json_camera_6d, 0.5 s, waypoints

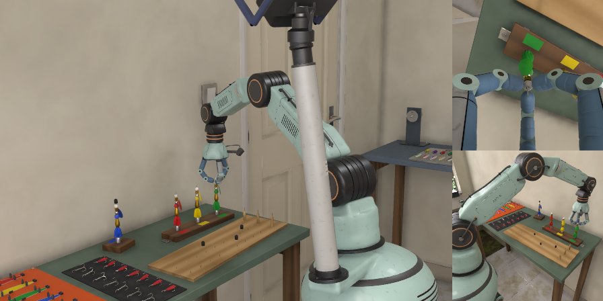R -36 115 1991, 2 98 21, -67 17 -73, 13, tips 0 -15 132, 13 7 132, -13 7 132. Base. Camera 679, -2 -98 -22
{"arm": {"position": [-0.036, 0.115, 1.991], "rotation": [0.745, 0.123, -0.655, -0.666, 0.170, -0.726], "gripper": 0.013, "thumb": [0.000, -0.015, 0.132], "index": [0.013, 0.007, 0.132], "middle": [-0.013, 0.007, 0.132]}, "base": [0.000, 0.000, 0.000]}

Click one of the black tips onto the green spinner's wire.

{"arm": {"position": [-0.035, 0.103, 1.987], "rotation": [0.745, 0.123, -0.655, -0.666, 0.170, -0.726], "gripper": 0.021, "thumb": [0.000, -0.019, 0.133], "index": [0.016, 0.009, 0.132], "middle": [-0.015, 0.009, 0.132]}, "base": [0.000, 0.000, 0.000]}
